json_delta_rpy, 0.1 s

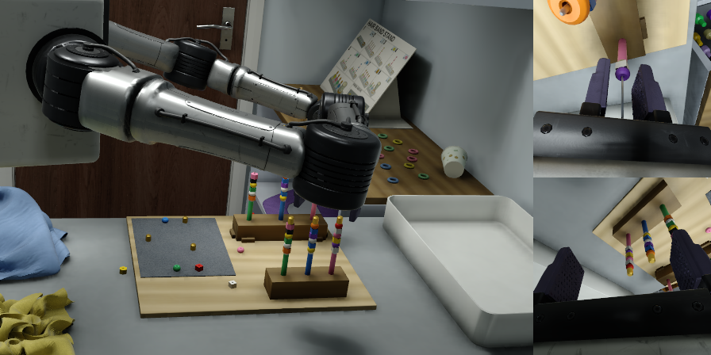R 491 -199 246, 0 0 -100, -70 71 0, 94. L 639 100 134, 0 0 -100, 60 80 0, 26. Base. Camera -179 -1295 831, 41 82 -39, 91 -40 11

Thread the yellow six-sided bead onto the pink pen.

{"left": {"position": {"x": 0.6, "y": -0.6, "z": 20.1}, "rotation": {"roll": 0.0, "pitch": 0.0, "yaw": 1.0}}}
